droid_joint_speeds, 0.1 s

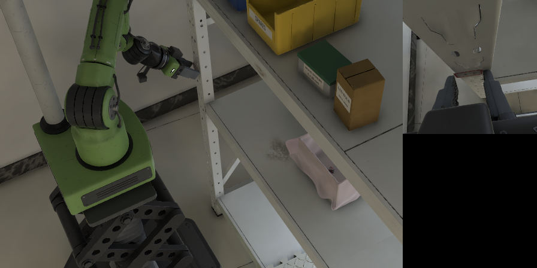R joints -52 61 10 122 49 -25 68, 382 254 134, 70 2 -71, 1 -100 -2, 38. Torso joints 190. Camera -140 -1116 1522, 24 61 -76, 89 -45 -8

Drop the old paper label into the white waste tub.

[-0.13, 0.00, 0.02, 0.13, 0.12, 0.02, 0.23, 0.62, 0.000]
